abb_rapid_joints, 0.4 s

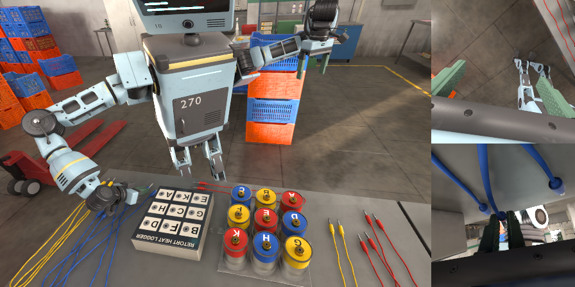R joints 57 80 -88 104 127 -69 54, 198 -343 35, -45 66 -60, -82 -57 0, 12. L joints 141 74 -91 116 -64 115 -132, 328 375 438, 0 0 -100, 0 -100 0, 110. Torso joints 490. Base. Camera 904 -326 710, -74 35 -58, 45 89 -4
T_ROB_R: MoveAbsJ [56.9,80.3,-88.3,103.7,126.8,-68.7,53.8], vmax, fine, tool0;
T_ROB_R: g_MoveTo 12.5;
T_ROB_L: MoveAbsJ [140.6,73.7,-90.8,116.4,-64.0,114.8,-131.5], vmax, fine, tool0;
T_ROB_L: g_MoveTo 110.0;
Set_torso [489.7];
Set_base [0.0,0.0,0.0];

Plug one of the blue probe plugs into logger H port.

T_ROB_R: MoveAbsJ [65.7,91.1,-79.8,125.5,109.9,-65.8,84.1], vmax, fine, tool0;
T_ROB_R: g_MoveTo 0.0;
T_ROB_L: MoveAbsJ [140.5,73.7,-90.8,116.4,-64.1,114.8,-131.5], vmax, fine, tool0;
Set_base [-0.3,0.1,0.0];
